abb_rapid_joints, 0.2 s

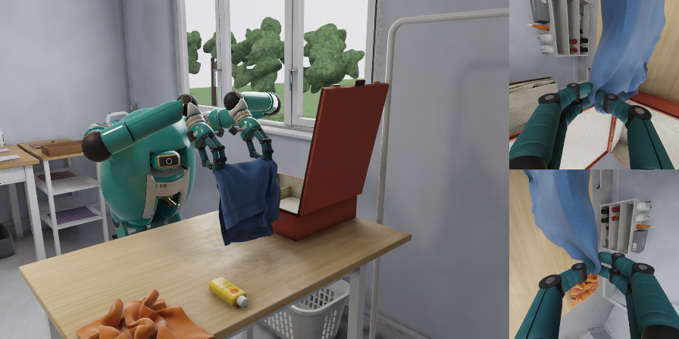R joints 105 51 -51 103 -122 98 -114, 614 -100 318, 66 -1 -75, 75 1 66, 1, tips 0 -7 144, 12 13 145, -12 11 146. L joints 121 56 -74 102 -112 84 -106, 618 92 319, 67 1 -74, -74 0 -67, 0, tips 0 9 144, 12 -9 146, -12 -6 147. Torso joints 425. Base. Camera 1625 -821 624, -73 63 -25, 65 76 -1
T_ROB_R: MoveAbsJ [105.2,50.8,-50.7,102.6,-122.2,97.8,-113.7], vmax, fine, tool0;
T_ROB_R: g_MoveTo 1.3;
T_ROB_R: Set_thumb [0.0,-6.5,143.5];
T_ROB_R: Set_index [11.5,13.1,145.3];
T_ROB_R: Set_middle [-11.5,10.7,145.8];
T_ROB_L: MoveAbsJ [120.8,56.4,-73.5,101.7,-111.8,83.5,-106.0], vmax, fine, tool0;
T_ROB_L: g_MoveTo 0.0;
T_ROB_L: Set_thumb [0.0,9.3,144.1];
T_ROB_L: Set_index [11.5,-9.2,145.8];
T_ROB_L: Set_middle [-11.5,-6.1,146.9];
Set_torso [424.9];
Set_base [0.0,0.0,0.0];

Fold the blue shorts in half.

T_ROB_R: MoveAbsJ [105.2,50.9,-50.7,102.7,-122.2,97.8,-113.6], vmax, fine, tool0;
T_ROB_R: g_MoveTo 0.0;
T_ROB_R: Set_thumb [0.0,16.4,129.5];
T_ROB_R: Set_index [11.5,-4.3,137.0];
T_ROB_R: Set_middle [-11.5,-10.1,135.9];
T_ROB_L: MoveAbsJ [120.8,56.5,-73.5,101.8,-111.9,83.5,-106.1], vmax, fine, tool0;
T_ROB_L: Set_thumb [0.0,-16.2,129.2];
T_ROB_L: Set_index [11.5,11.3,135.4];
T_ROB_L: Set_middle [-11.5,16.2,134.6];
